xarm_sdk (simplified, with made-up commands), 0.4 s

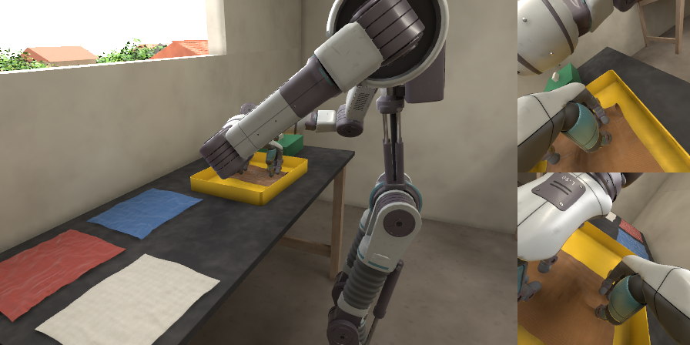R 544 -374 34, 0 0 -100, 25 97 0, 24, tips 21 36 154, 30 82 156, 5 79 156. L 396 -361 35, 0 1 -100, 25 97 1, 17, tips 21 -39 153, 30 -76 155, 6 -76 154. Base. Camera 22 1040 565, 28 -90 -35, -96 -29 -3
right.set_servo_cartesian([543.5, -374.4, 34.0, -179.9, -0.3, 165.6])
right.set_gripper_position(168)
right.move_thumb(21.1, 36.2, 154.0)
right.move_index(29.9, 81.7, 155.8)
right.move_middle(5.3, 78.6, 155.6)
left.set_servo_cartesian([395.7, -361.4, 35.0, 179.6, -0.2, 165.7])
left.set_gripper_position(118)
left.move_thumb(21.3, -39.4, 153.1)
left.move_index(30.3, -76.2, 154.6)
left.move_middle(5.6, -76.4, 154.2)
base.move(0.0, 0.0, 0.0)

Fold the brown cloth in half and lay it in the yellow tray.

right.set_servo_cartesian([552.0, -351.5, 44.0, -179.9, -0.2, 166.1])
right.set_gripper_position(162)
right.move_thumb(21.3, 35.8, 153.3)
right.move_index(29.9, 80.3, 154.2)
right.move_middle(5.3, 80.1, 154.8)
left.set_servo_cartesian([405.9, -328.0, 43.1, 179.5, -0.3, 165.7])
left.set_gripper_position(142)
left.move_thumb(21.3, -38.0, 153.1)
left.move_index(30.3, -78.7, 154.7)
left.move_middle(5.6, -78.9, 154.2)
base.move(-0.1, -0.2, 0.0)
